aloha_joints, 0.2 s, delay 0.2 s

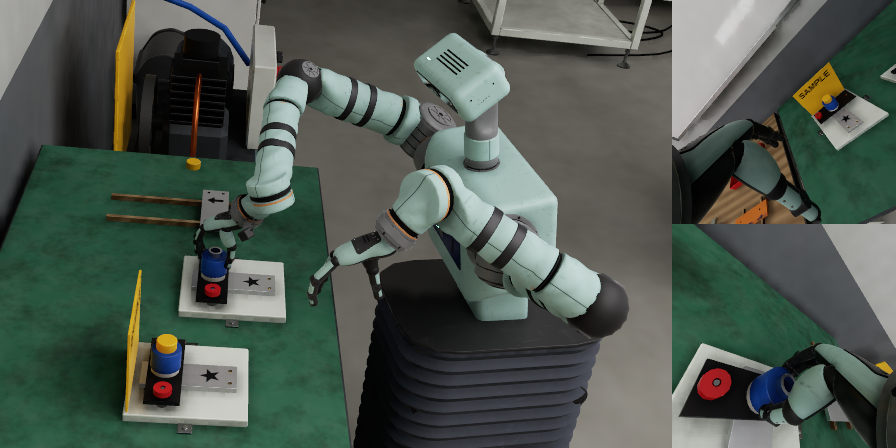R joints 123 32 -103 91 -130 103 -89, 557 -36 75, -2 -2 -100, 77 -64 0, 44, tips 14 11 105, 18 68 105, 3 67 105. L joints 106 115 -62 114 131 -95 57, 437 399 291, 0 0 -100, -100 0 0, 81, tips 13 10 103, 18 -89 104, 3 -90 105. Torso joints 172. Base. Camera 844 1564 1121, -27 -82 -50, -96 23 13
[1.852, 2.014, -1.075, 1.984, 2.289, -1.659, 0.993, 1.00, 0.013, 0.010, 0.103, 0.018, -0.089, 0.104, 0.003, -0.090, 0.105, 2.145, 0.556, -1.805, 1.590, -2.277, 1.806, -1.558, 0.54, 0.014, 0.011, 0.105, 0.018, 0.068, 0.105, 0.003, 0.067, 0.105, 0.172, 0.000, 0.000, 0.000]

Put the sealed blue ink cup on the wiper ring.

[1.851, 2.014, -1.075, 1.984, 2.289, -1.659, 0.992, 1.00, 0.013, 0.010, 0.103, 0.018, -0.089, 0.104, 0.003, -0.090, 0.105, 2.134, 0.570, -1.799, 1.617, -2.295, 1.791, -1.522, 0.49, 0.013, 0.013, 0.104, 0.018, 0.068, 0.106, 0.003, 0.068, 0.105, 0.172, 0.000, 0.000, 0.000]
